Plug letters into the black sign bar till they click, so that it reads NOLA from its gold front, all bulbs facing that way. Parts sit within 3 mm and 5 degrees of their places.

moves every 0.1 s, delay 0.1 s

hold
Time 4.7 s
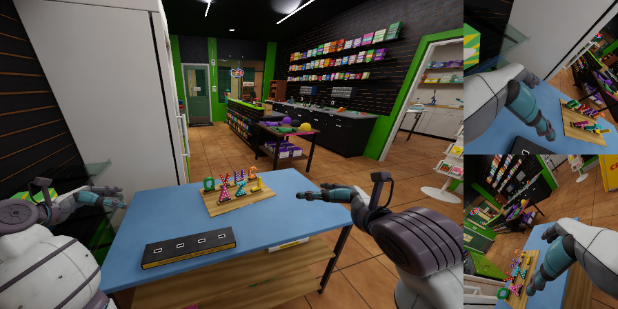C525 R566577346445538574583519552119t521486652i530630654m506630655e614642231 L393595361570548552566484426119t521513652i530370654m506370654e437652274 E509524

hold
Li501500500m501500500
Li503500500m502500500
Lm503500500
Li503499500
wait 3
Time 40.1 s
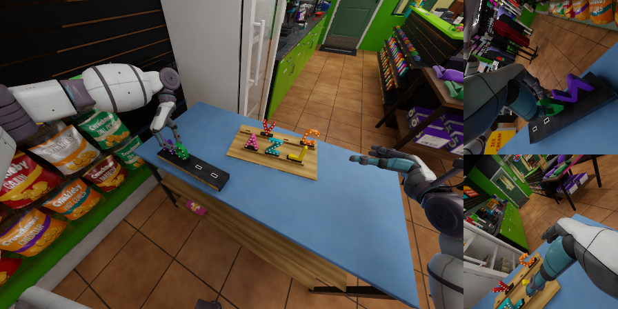C550 R613596332451538579587519545119t521486652i530630654m506630655e615631177 L436619367536591478549502587013t521462653i534429654m509428654e366547317 E514549

L500512500t504467487
L500513500t504467487i497519492m498515493e501501500
L500515499
L500518500t505466487i497517493
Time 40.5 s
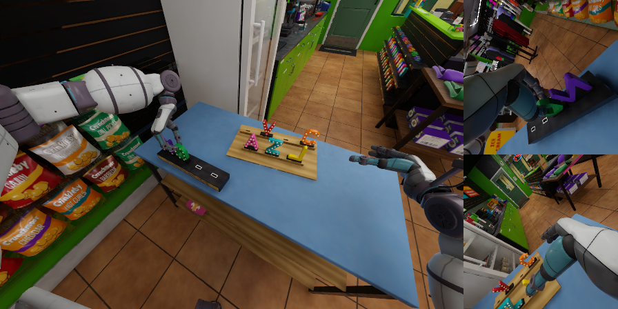C550 R613597332451538579587519545119t521486652i530630654m506630655e615631178 L436622368536591478549502587012t520462653i534430654m508429653e367547318 E514549

L500518500
L500519500
hold
L500517499
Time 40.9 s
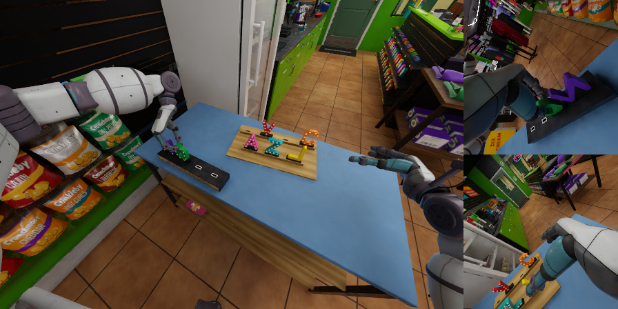C549 R613597332451538579587519545119t521486652i530630654m506630655e615631178 L436622368536591479548501587012t518462652i533430654m507429653e367548319 E514549

L501508499
L501501499
L501496499
L501492499500500500500
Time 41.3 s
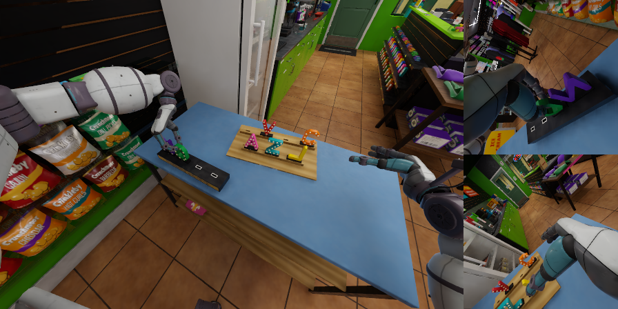C550 R613597332451538579587519545119t521486652i530630654m506630655e615631177 L436621367536591478548502587012t519462653i533430654m507429653e367548317 E514549

L500492499
hold
hold
hold
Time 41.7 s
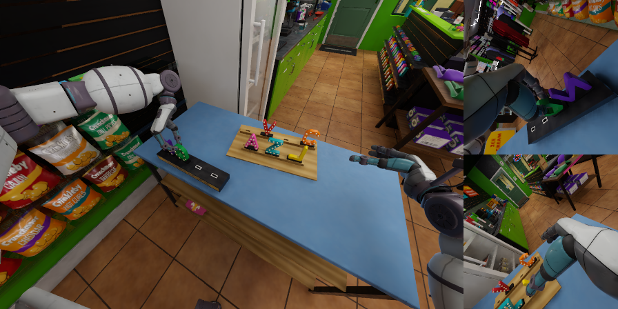C550 R613596332451538579587519545119t521486652i530630654m506630655e616631177 L436621367536591478549502587012t520461653i533429655m508428654e367548317 E514549

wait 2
L500496500t502482495i499509497m500508497
L500498500t500501500i500501500m500501500
L500499500i500499500m500499500
hold
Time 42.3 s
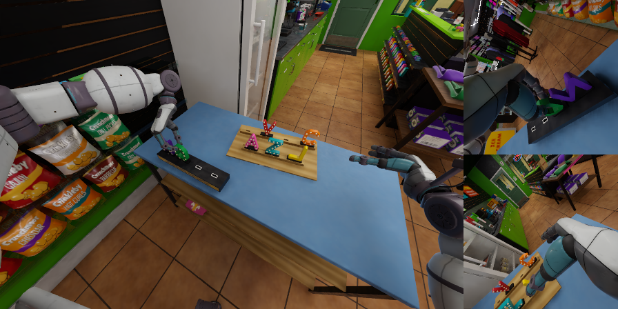C550 R613596332451538579587519545119t521486652i530630654m506630655e615631177 L436621367536591478549502587016t520463653i534427655m508426655e367548317 E514549

L500501499t500500499i499500499m500500499
L500501500t500501499i499499499m500499499
L500494500t500504500i499495500m500495500
L503486500t501507501i500488500m500490500e500492501
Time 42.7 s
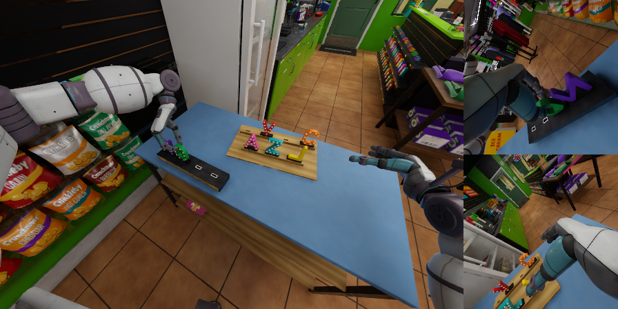C550 R613597332451538579587519545119t521486652i530630654m506630655e615631177 L436619367536591478548502587022t520465653i533424655m508423654e367547317 E514549

L515480499t501509501i500486500m501488500e505490505
L529481499500499501500t501509500i501488500m501488500e512493510
L544487499501498501500t500510500i501490500m501489500e520498516
L554493500501498501500t500510500i500490500m500490500e527502520
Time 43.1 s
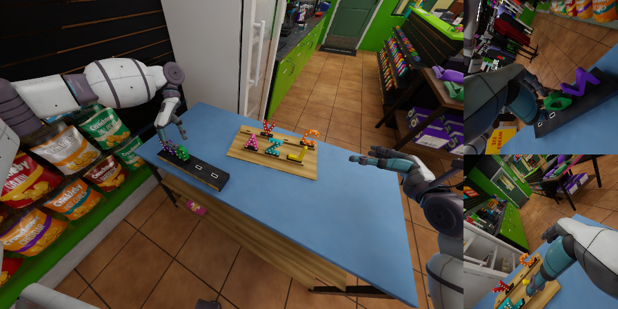C550 R613597332451538579587519545119t521486652i530630654m506630655e615631177 L446613367536591480547501588045t521475653i534410655m509410654e371545321 E514549

L559497500500499501500i500492500m500492500e533503523
L559498499500499501500t500503500e535502523
L558499499501498501500m500498500e535502521
L558498499e537502520
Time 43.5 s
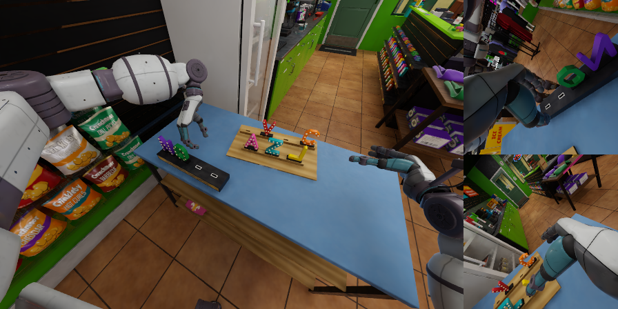C550 R613597332451538579587519545119t521486652i530630654m506630655e615631177 L470612366534592481546502589059t521482653i534402655m509402654e385545330 E514549

L559499499501498500500e540502520
L559500499e540503518
L559500499501498500500e543502518
L559499499501498501500e543502515
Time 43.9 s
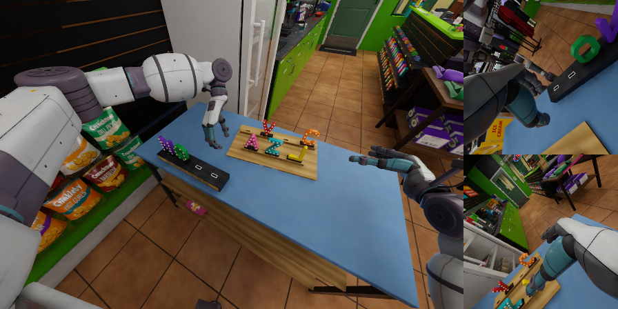C550 R613597332451538579587519545119t521486652i530630654m506630655e615631177 L494612366534593482544501590059t521482653i534402655m509402654e402546337 E514549

L558499499e546502514
L559499499501499500500e548502513
L559499499501498500500e549501511
L559499499501498501500e551501509
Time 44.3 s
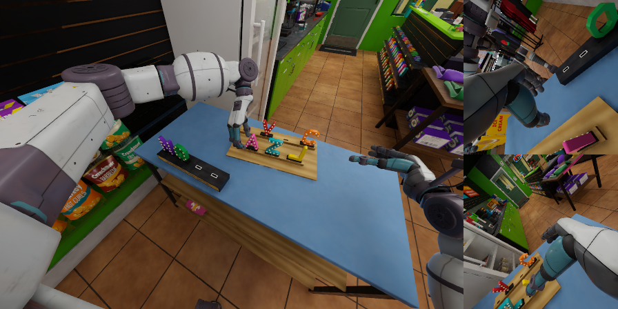C550 R613597332451538579587519545119t521486652i530630654m506630655e615631177 L518611365532593484542501591059t521482653i534402655m509402654e422547343 E514549

L558498500e551500506
L558499499501498500500e553501505
L559499499502498500500e553500502
L559499499502498501500e556499499
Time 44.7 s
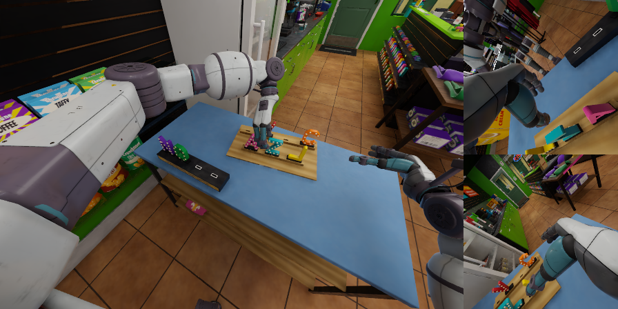C550 R613597332451538579587519545119t521486652i530630654m506630655e615631177 L541611365531594485540501592059t521482653i534402655m509402654e444547345 E514549

L559499499e558499496
L558499499502498500500e557499494
L554501499502498500500e556500492
L549501500502498501500e553499489
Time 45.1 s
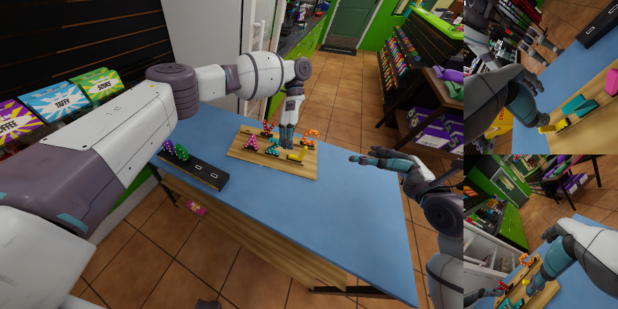C550 R613597332451538579587519545119t521486652i530630654m506630655e615631177 L565611365530594487538501593059t521482653i534402655m509402654e467547342 E514549

L539505500e546501488
L530509500502499501500e535503489
L518511501502498500500e520504493
L508511500
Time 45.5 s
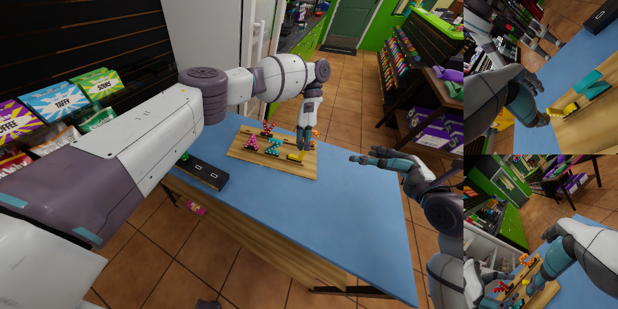C550 R613597332451538579587519545119t521486652i530630654m506630655e615631177 L578614364529595488536501593059t521482653i534402655m509402654e483548338 E514549

L502505501501499500500
hold
hold
hold
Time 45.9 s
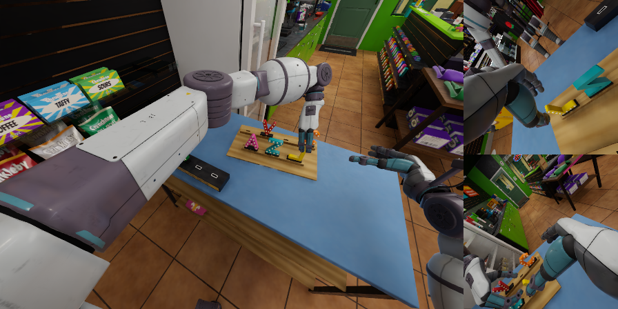C550 R613597332451538579587519545119t521486652i530630654m506630655e615631177 L578615365529595489535500594059t521482653i534402655m509402654e484549337 E514549

hold
hold
L500509501t501498500i500502500m500501500
L500519502t501494500i500505500m500505500
L500529502500499500500i500505500
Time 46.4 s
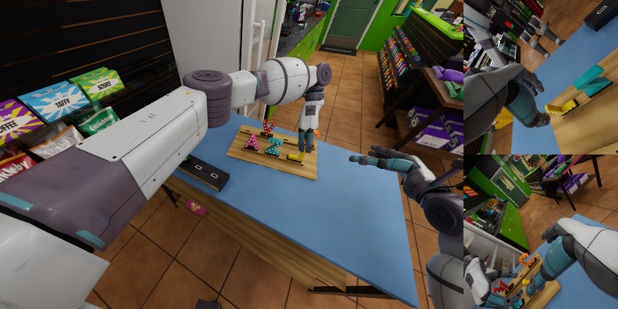C550 R613597332451538579587519545119t521486652i530630654m506630655e615631177 L578617365529595489535500594058t521481653i534403655m509403654e485551337 E514549

L501533502500499500500i500505500m500505500
L500536501t500496500i500505500m500505500e509516494
L500536500i500505500m500505500e509515494
L500531500t500496500i500505500m500505500e508514494
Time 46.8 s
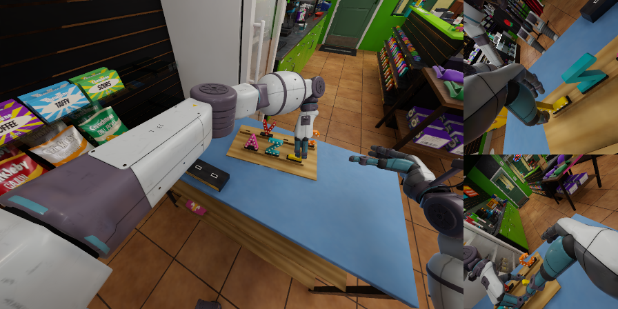C550 R613597332451538579587519545119t521486652i530630654m506630655e615631177 L579633365529595489535500594043t522474653i534411655m509410654e488558334 E514549

L500527500t500496500i500505500m500504500e507514494
L500517501t500496500i500505500m500504500e506508496
L500511500t499496500i500506500m500504500e504505498
L500504500t499496500i500506500m500504500e500502500
